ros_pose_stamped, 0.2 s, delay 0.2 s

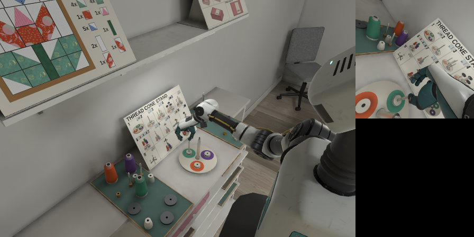R 500 -467 122, 0 -1 -100, 93 37 0, 27, tips 14 27 123, 23 69 125, 6 69 125, -9 40 66, -21 39 59. Base. Camera 94 345 941, 39 -69 -61, -87 -49 1
pose: {position: {x: 0.5002, y: -0.4667, z: 0.1216}, orientation: {x: 0.563, y: 0.826, z: -0.003, w: 0.005}}
gripper: {position: 0.0273}
thumb: {thumb_x: 0.0141, thumb_y: 0.0267, thumb_z: 0.1233}
index: {index_x: 0.0233, index_y: 0.0688, index_z: 0.1249}
middle: {middle_x: 0.0058, middle_y: 0.0693, middle_z: 0.1253}
ring: {ring_x: -0.0095, ring_y: 0.0403, ring_z: 0.0656}
little: {little_x: -0.0210, little_y: 0.0394, little_z: 0.0592}
base: {forward: 0.0000, left: 0.0000, turn_left: 0.000}

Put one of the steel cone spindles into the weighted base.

pose: {position: {x: 0.4975, y: -0.4666, z: 0.1246}, orientation: {x: 0.563, y: 0.826, z: 0.001, w: 0.000}}
gripper: {position: 0.0263}
thumb: {thumb_x: 0.0155, thumb_y: 0.0277, thumb_z: 0.1239}
index: {index_x: 0.0233, index_y: 0.0678, index_z: 0.1249}
middle: {middle_x: 0.0058, middle_y: 0.0673, middle_z: 0.1243}
ring: {ring_x: -0.0095, ring_y: 0.0403, ring_z: 0.0636}
little: {little_x: -0.0217, little_y: 0.0394, little_z: 0.0587}
